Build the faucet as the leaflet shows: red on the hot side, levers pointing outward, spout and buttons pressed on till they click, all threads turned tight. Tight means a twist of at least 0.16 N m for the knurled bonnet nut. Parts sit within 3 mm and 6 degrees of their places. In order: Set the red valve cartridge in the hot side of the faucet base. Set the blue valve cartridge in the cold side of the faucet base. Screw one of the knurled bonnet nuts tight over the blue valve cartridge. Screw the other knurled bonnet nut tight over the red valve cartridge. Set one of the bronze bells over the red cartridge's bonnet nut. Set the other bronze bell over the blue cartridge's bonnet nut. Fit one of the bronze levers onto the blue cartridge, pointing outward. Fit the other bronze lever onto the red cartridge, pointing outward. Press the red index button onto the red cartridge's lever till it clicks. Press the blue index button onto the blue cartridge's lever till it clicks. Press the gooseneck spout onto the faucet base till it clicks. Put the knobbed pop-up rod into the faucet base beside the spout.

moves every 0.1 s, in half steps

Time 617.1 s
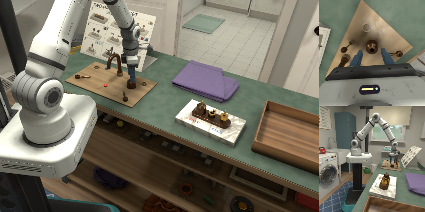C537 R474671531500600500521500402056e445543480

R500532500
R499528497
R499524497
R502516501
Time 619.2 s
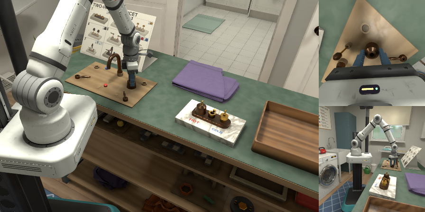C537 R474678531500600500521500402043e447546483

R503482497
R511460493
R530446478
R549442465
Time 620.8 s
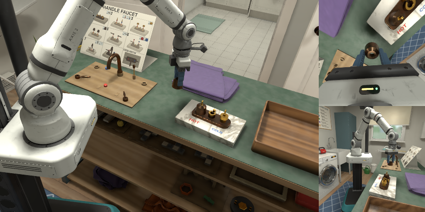C537 R528649493500600500521500402043e465538453

R585492439
R585494439
R584496441
R584496441
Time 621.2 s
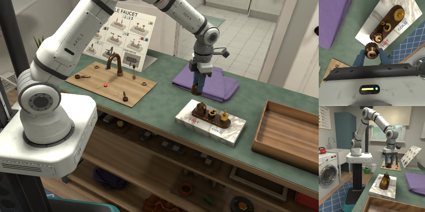C537 R544648481500600500521500402043e474543448

R584500441
R582506440
R579512444
R571516449
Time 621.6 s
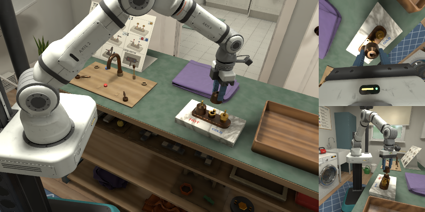C537 R565648467500600500521501402043e485551443

R550522464
R528524480
R513516492
R505506497500500500500
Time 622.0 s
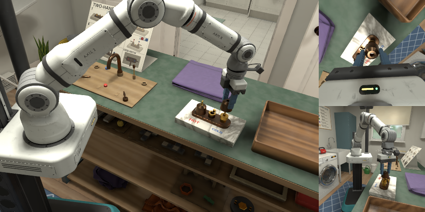C537 R573652462500600500521500402043e491557441

hold
hold
hold
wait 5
R498516499
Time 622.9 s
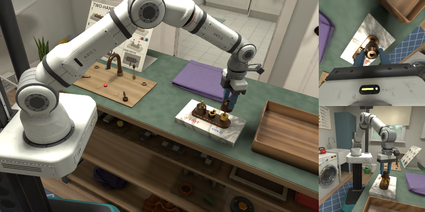C537 R573652462500600500521500402043e491558441

R498532499
R498542499
R500540500
R500534500
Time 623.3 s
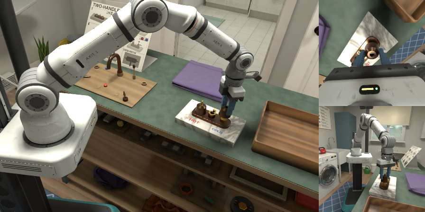C537 R573661461500600500521500402043e493560441

R499528502
R499524502
R498524499
R498526499
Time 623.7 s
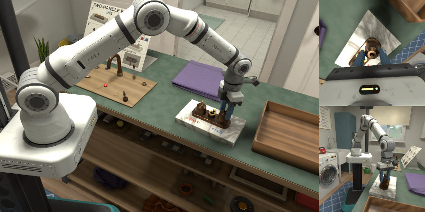C537 R572666462500600500521500402043e494563442

R500526500
R500518500
hold
hold
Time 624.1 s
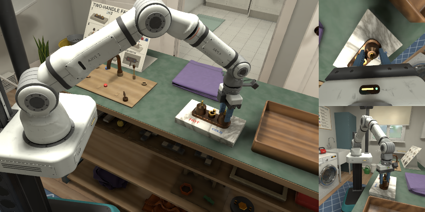C537 R573668462500600500521500402043e495564442

R498504499500500500510
R498504499500500500509
hold
hold
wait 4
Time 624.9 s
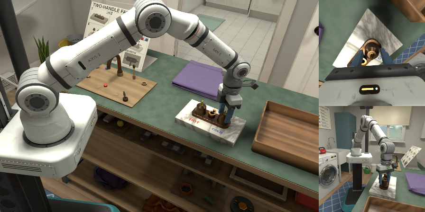C537 R572669462500600500521500402052e495564442

R500482500
R497460501
R482440509
R462436519
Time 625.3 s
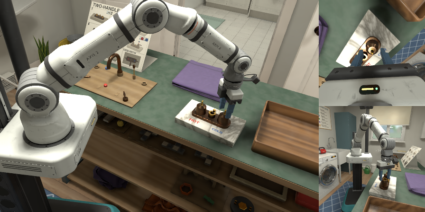C537 R571661462500600500521500402052e492560442

R439440533500502500500
R419450541
R410460544499502502500
R409470548
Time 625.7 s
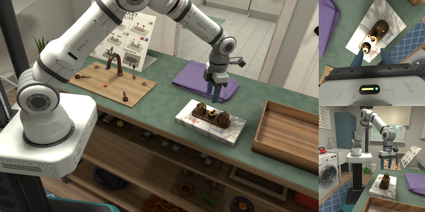C537 R555649470500600500519500402052e479546444

R406478550
R404482549499502502484
R404484549
R404488549
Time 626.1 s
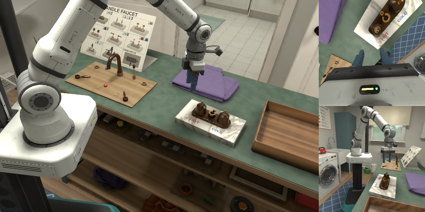C537 R537645480499600500518500402047e466536447

R404492549501502503500
R404494549
R404496551
R404498551499500502500
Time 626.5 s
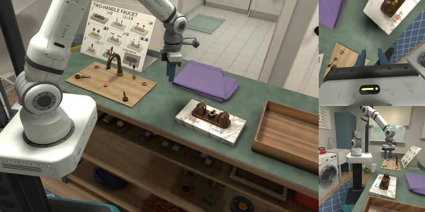C537 R513643492499600500517500402036e453530449

R404500549499502504500
R404502549
R404504549501502503500
R402504550
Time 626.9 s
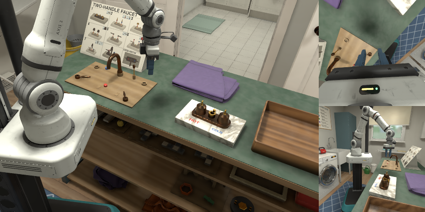C537 R492643502498600499516500401036e443527452

R404506551
R404508549499502502500
R404510549
R404512549
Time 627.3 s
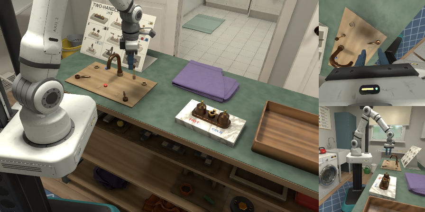C537 R474644512497600499515499401036e435526455

R404514549501500503500
R404514549501502503500
R404516551501502503500
R404520551501502503500
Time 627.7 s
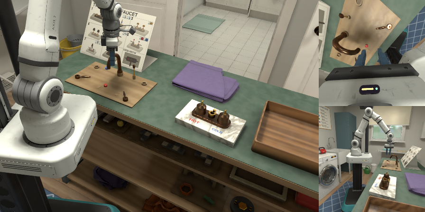C537 R451647524497600499514499401036e428527461

R404524549
R406526550501502503500
R407528548
R409532548
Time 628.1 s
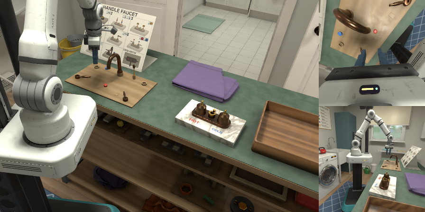C537 R430652534496600499513500401036e421530469

R409540546
R412546545501502503500
R422556540
R435562533499502502500
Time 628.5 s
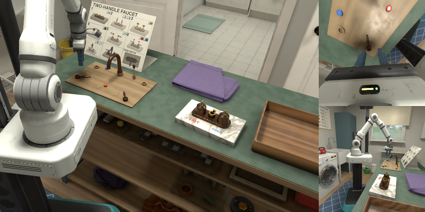C537 R411661543496600499512500401036e413536480

R457556522
R479544512501500503500
R492524504
R498510499
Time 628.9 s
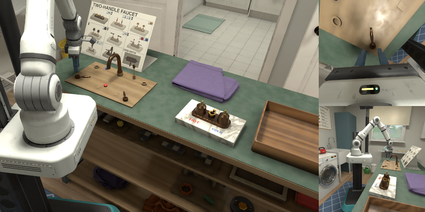C537 R405670546495600499511500401036e411542487

hold
hold
hold
hold
hold
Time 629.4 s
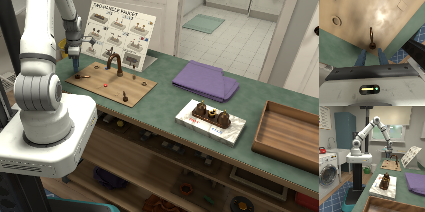C537 R405670546494600499511500401036e411542487

R501518498
R501536498
R499544497
R499544497
